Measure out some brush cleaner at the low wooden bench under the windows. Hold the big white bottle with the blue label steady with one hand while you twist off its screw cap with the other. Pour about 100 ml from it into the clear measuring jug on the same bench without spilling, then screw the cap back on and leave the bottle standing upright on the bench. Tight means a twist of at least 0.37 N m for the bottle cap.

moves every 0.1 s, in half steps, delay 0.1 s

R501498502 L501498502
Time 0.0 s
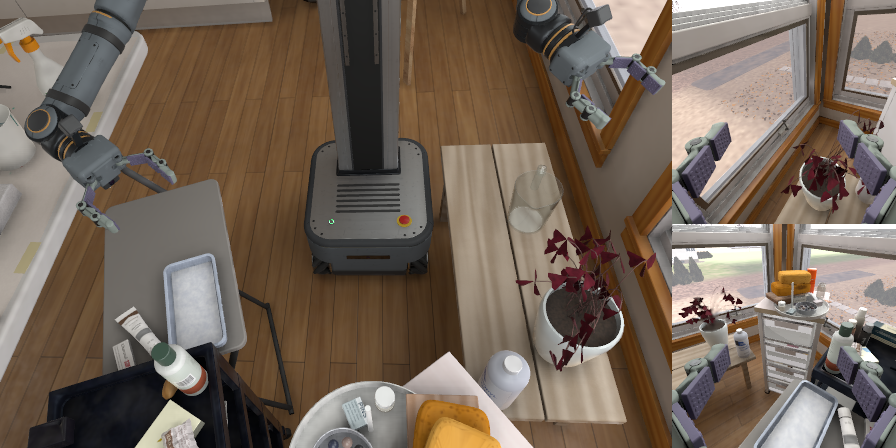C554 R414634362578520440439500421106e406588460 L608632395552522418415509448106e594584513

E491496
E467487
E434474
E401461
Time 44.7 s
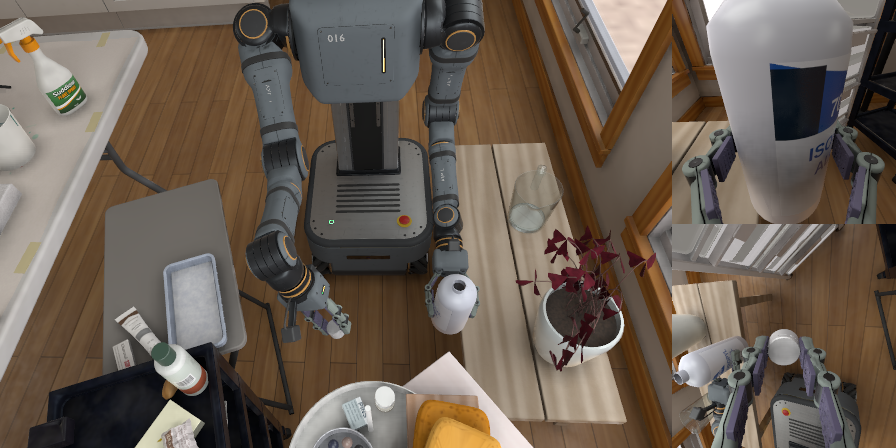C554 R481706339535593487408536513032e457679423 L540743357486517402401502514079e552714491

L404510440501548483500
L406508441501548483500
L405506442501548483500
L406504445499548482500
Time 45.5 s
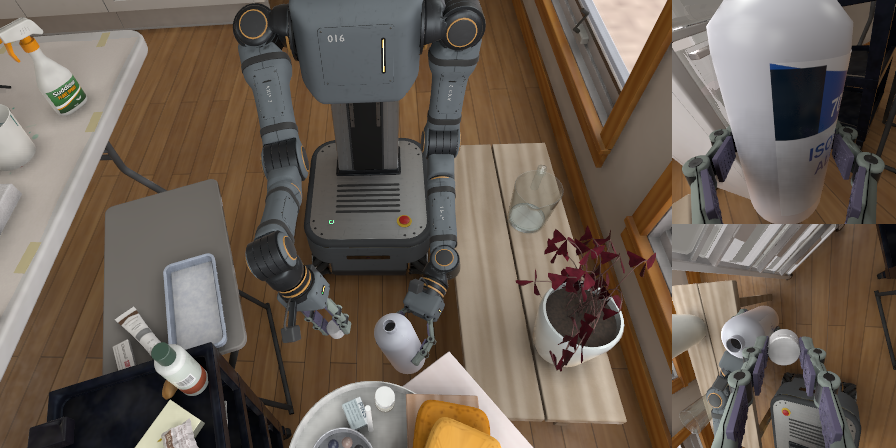C554 R481706339535593487408536513032e457679423 L509747338442523422425522562079e548712461

L419494466498544484500
L426492471498540484500
L441490480498534488500
L455488488499526491500
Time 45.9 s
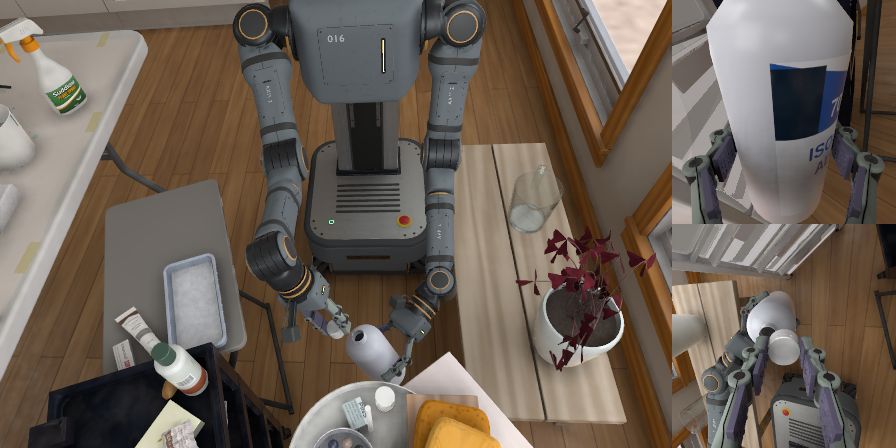C554 R481706339535593487408536513032e457680423 L497747332428528437443529577079e546706446

L474490495500516496500
L487492499499508497500
L496494500
hold
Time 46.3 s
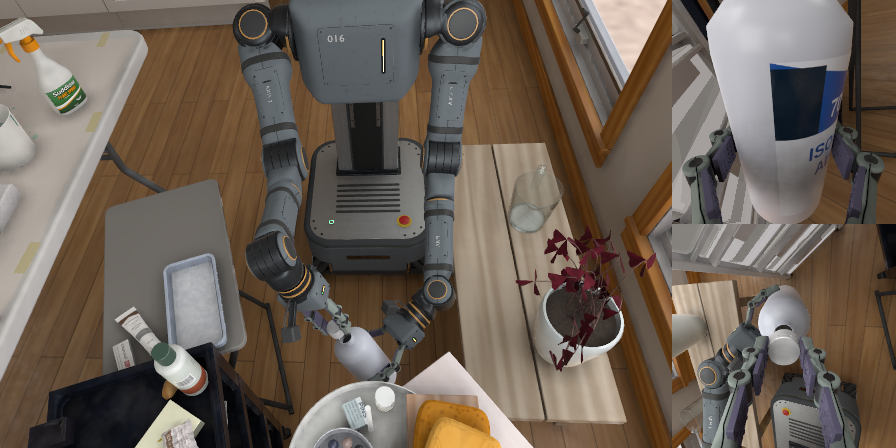C554 R481706339535593487408536513032e457680423 L493746332424529442450531581079e545704442

hold
R506510502
R510522502
R513532501499500502500
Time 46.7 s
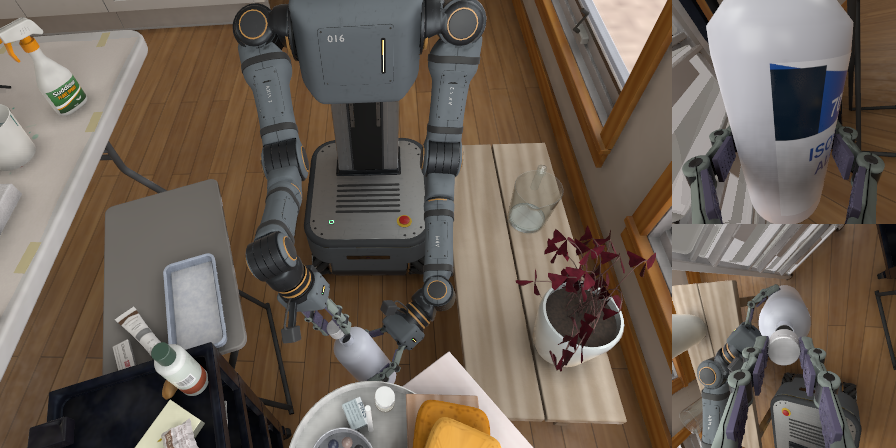C554 R482707339535593487408536513032e457680423 L493746332424529442450530581079e545704442

R513532501
R511524500
R508518501 L499494502501500498500
R506512500
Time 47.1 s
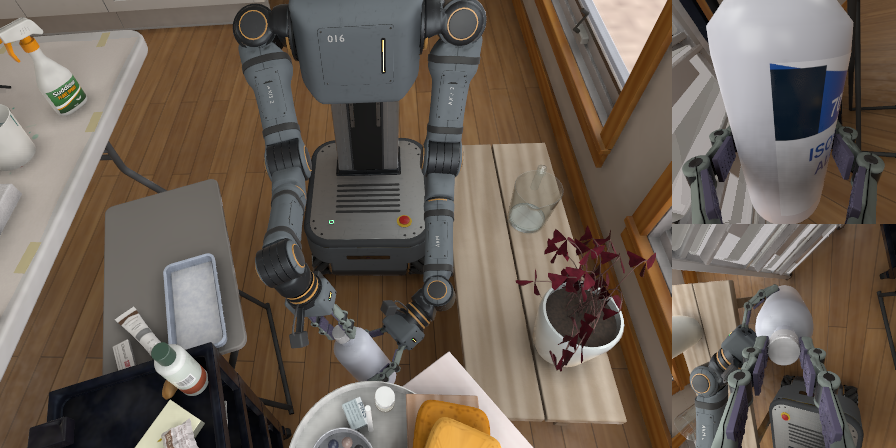C554 R484712338534593487407536513032e458681424 L493746332424530442450530581079e545704442

R504510500
R504510500 L501496503
R504510500
R506512500
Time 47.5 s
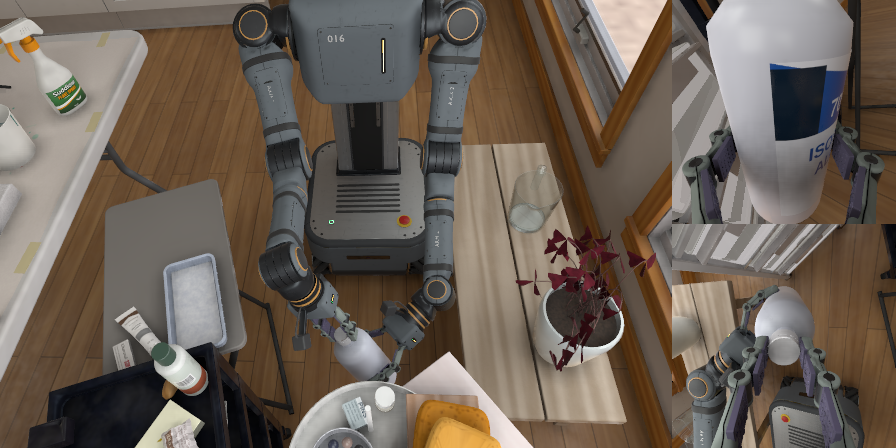C554 R484714338534593487407535513032e459681424 L493747332425531442450530581079e545704442

R506512500
L497488501
R504510502
hold
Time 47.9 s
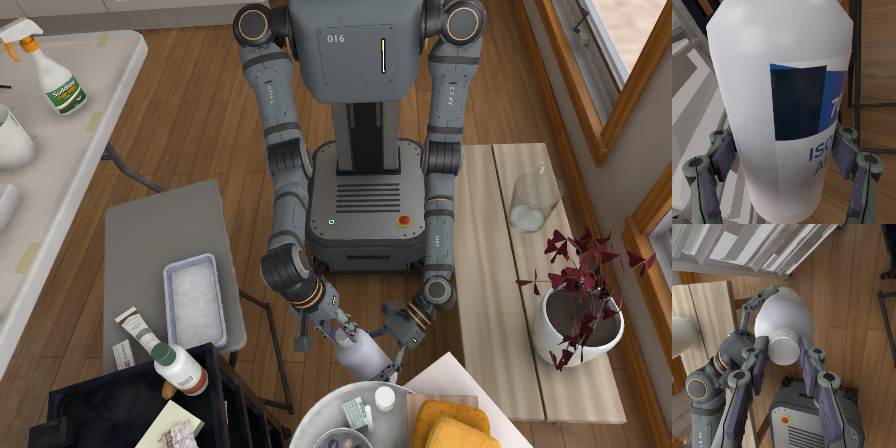C554 R484714338533593487407535513032e459681424 L494748332425531442450530581079e545704442

hold
hold
R500496504
R496486505
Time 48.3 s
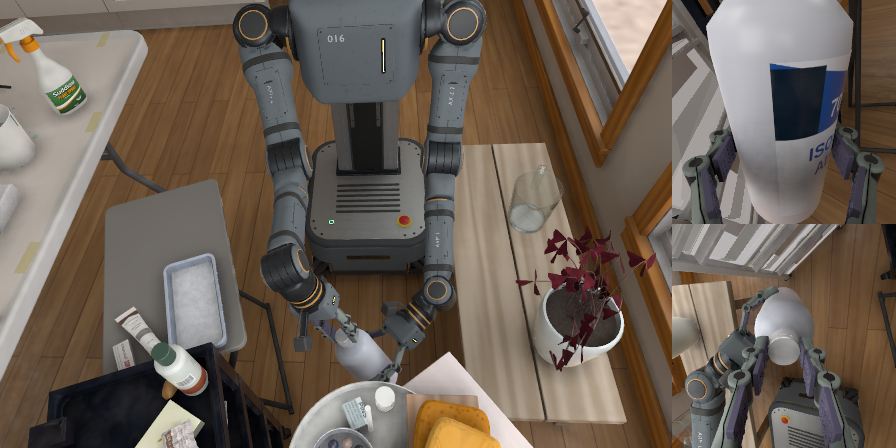C554 R484714338533593487407535513032e459681424 L494748332425531442450530581079e545704442

R496484505
R497488503
R499496502
R502502501
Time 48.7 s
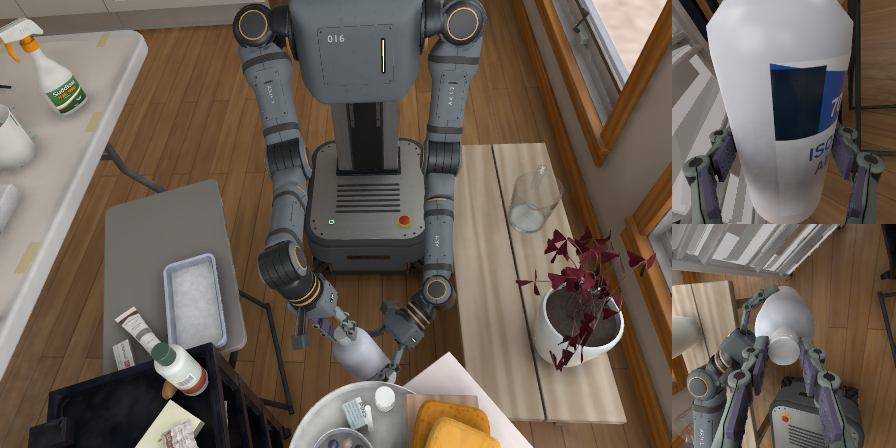C554 R484713338534593487407536513032e459681424 L493746331424530442450530581079e545704442

R503506499
R504510500
R504512500
R506514500
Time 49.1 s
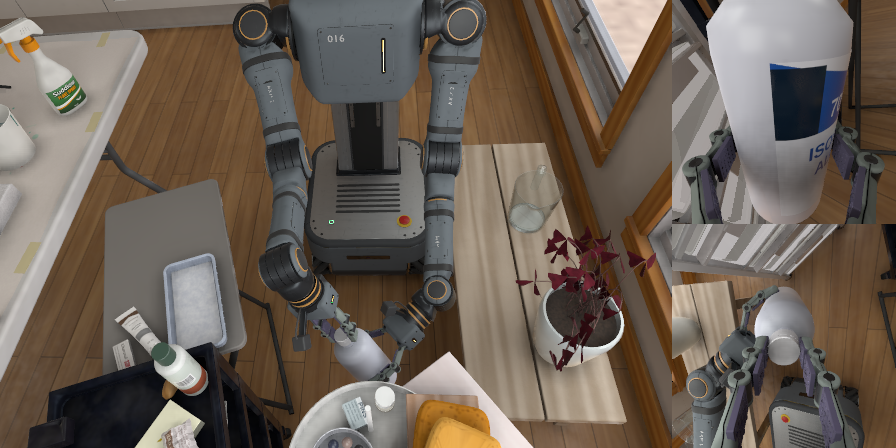C554 R484714338534593487407535513032e459681424 L494747331425531442450530581079e545704442

hold
hold
hold
hold
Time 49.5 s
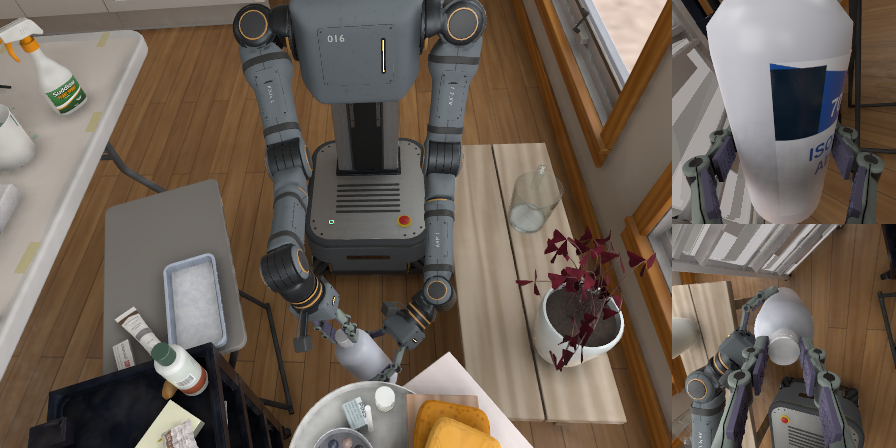C554 R484714338533593487407535513032e459681424 L494748332425531442450530581079e545704442

hold
R500496504
R496486505
R494486504
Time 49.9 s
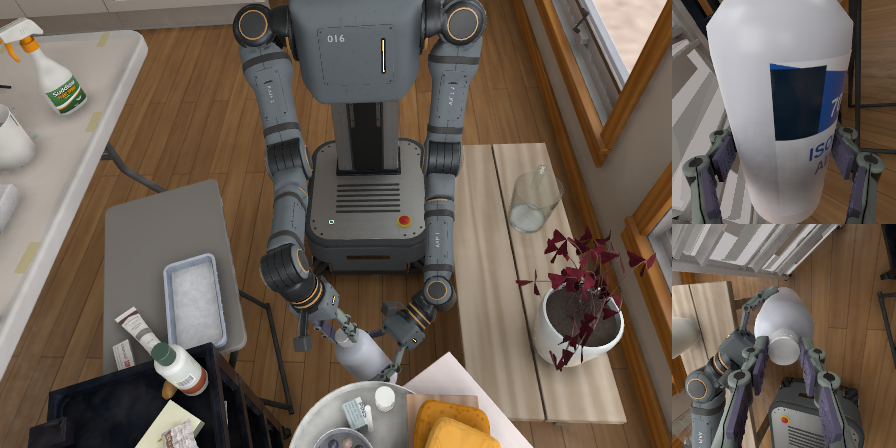C554 R484713338534593487407535513032e459681424 L493747331425531442450530581079e545704442

hold
R497496501
R502502501
R504506502
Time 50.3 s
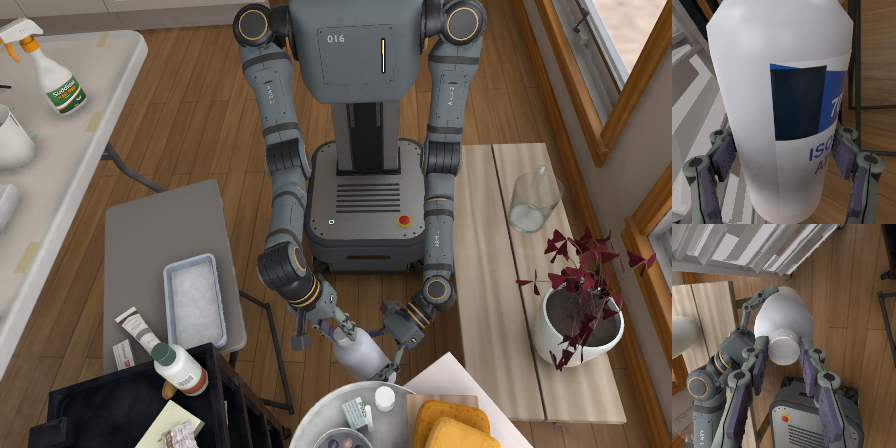C554 R484713338534593487407536513032e458681424 L493746331424530442450530581079e545704442

R504510502
R504512500
R506514500
hold
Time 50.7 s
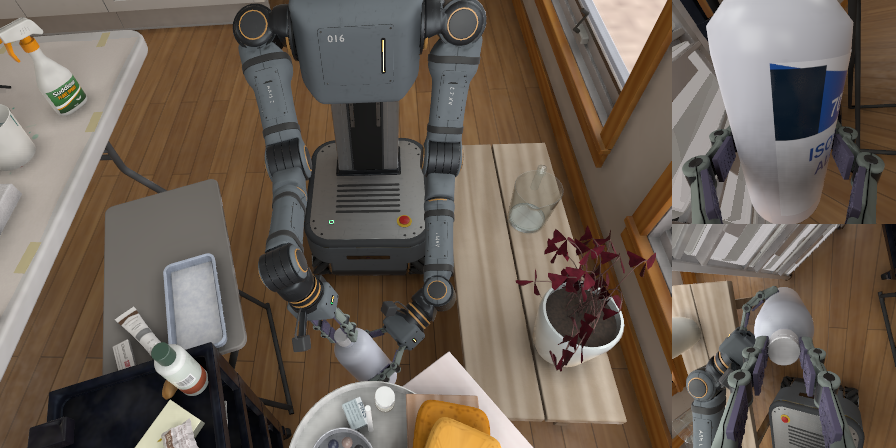C554 R484714338534593487407535513032e458680424 L494747332425531442450530581079e545704442

R504512502
R504510502
hold
hold
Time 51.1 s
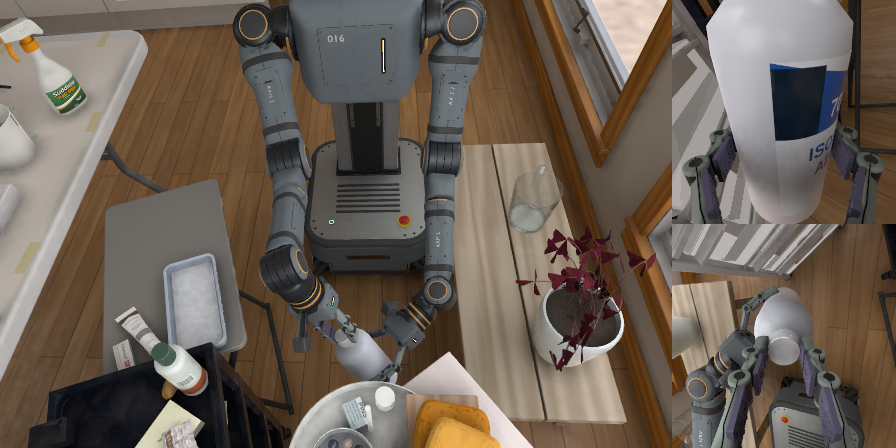C554 R484714338534593487407535512032e458680424 L494748332425531442450530581079e546704442

R498496504
R496486505
R495484507
R498490506
